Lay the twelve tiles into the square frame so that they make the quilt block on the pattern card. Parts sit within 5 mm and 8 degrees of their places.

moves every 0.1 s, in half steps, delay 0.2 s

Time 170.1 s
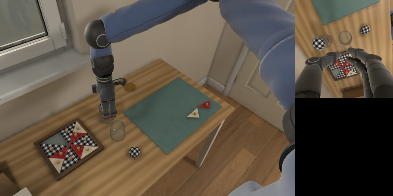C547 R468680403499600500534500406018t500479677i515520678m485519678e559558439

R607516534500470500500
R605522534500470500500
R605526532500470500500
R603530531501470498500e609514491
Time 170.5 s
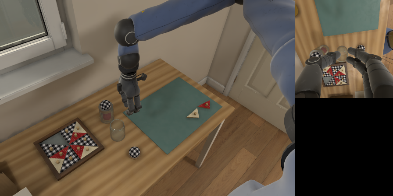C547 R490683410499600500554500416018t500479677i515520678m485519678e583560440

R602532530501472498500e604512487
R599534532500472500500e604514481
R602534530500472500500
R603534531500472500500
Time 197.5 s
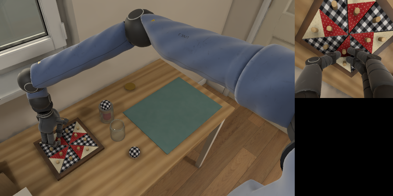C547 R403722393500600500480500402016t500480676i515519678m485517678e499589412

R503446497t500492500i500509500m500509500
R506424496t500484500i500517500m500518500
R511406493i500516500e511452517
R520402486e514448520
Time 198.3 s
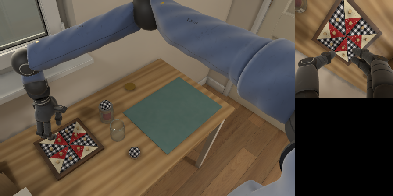C547 R408699391499600500480500402049t500463677i515535678m485535678e505575419

R517468489
R508486494
R503494497e494494498
hold
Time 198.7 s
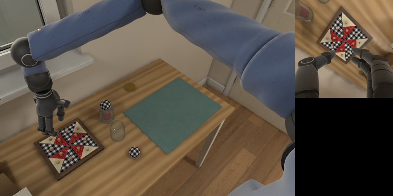C547 R413688388499600500480500402049t500463677i515535678m485535678e509564421

hold
hold
hold
hold
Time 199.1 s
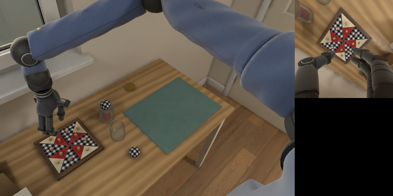C547 R413687388500600500480500402049t500463677i515535678m485535678e508563421

hold
hold
hold
hold
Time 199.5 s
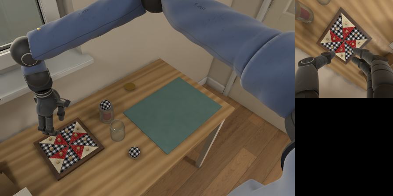C547 R413687388500600500480500402049t500463677i515535678m485535678e508563421

hold
hold
hold
hold
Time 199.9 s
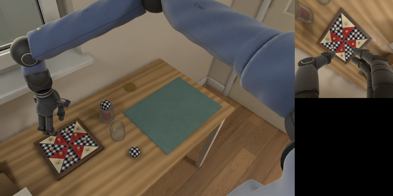C547 R413687388500600500480500402049t500463677i515535678m485535678e508563421

done
